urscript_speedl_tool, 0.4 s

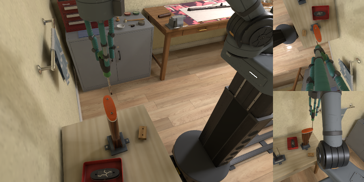R -103 311 462, 0 100 0, -70 0 -71, 37. Base. Camera 777, 0 71 70, 100 0 0

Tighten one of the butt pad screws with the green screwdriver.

speedl(in_tool([0.010, 0.044, 0.004, 0.00, 0.00, -0.26]), a=5)
rq_move(255)
set_base([0.000, 0.000, 0.000])
